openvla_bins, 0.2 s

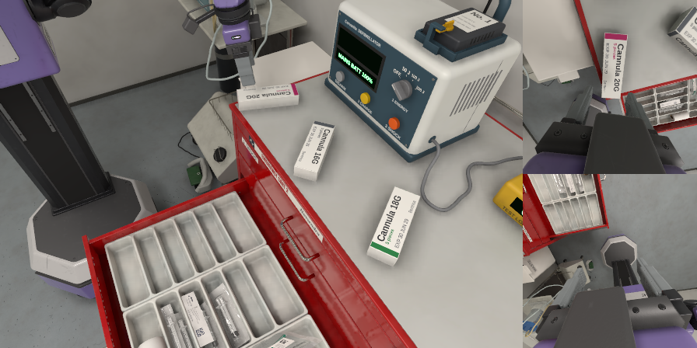R -458 -190 499, 2 65 76, -89 36 -29, 94. L -30 -228 793, 18 62 76, 3 77 -63, 61. Camera 1436, -2 -65 -76

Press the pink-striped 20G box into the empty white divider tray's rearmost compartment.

128 128 128 128 128 128 255 132 134 132 128 121 117 165
